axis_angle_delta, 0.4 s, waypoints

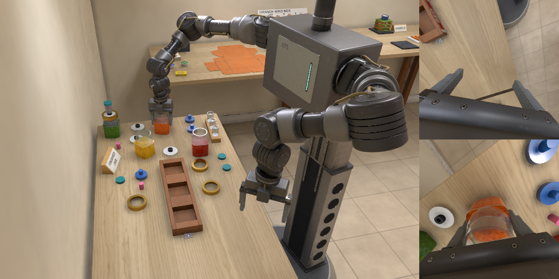R 437 -544 911, 1 0 -100, -86 51 0, 76. L 430 310 1093, 0 0 -100, -68 73 0, 110. Base. Camera 889 883 1832, -37 -74 -57, -90 44 1

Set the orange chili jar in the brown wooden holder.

right position: 0.0 0.0 0.0; rotation: 0.08 0.38 -0.92 0.2; gripper: 6.4
left position: 0.0 0.0 0.0
base: 0.0 0.0 0.0
